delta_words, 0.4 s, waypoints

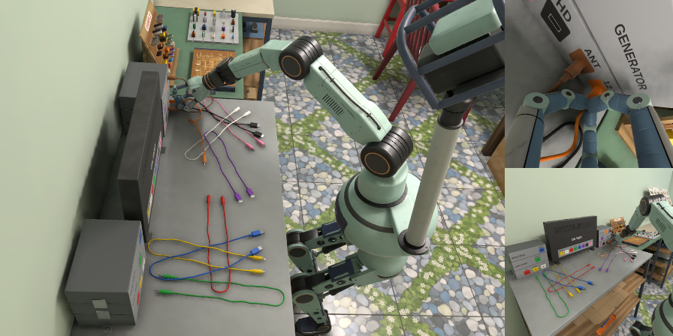R -186 1095 1343, -76 65 2, -30 -39 87, 1, tips 0 -9 133, 5 3 130, -8 6 134. Base. Camera 1123, 7 73 68, 100 -9 0

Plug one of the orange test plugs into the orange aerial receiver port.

R left 15 near 2 tipleft 1 open 1t500515489i487492488m518487482 B500500500
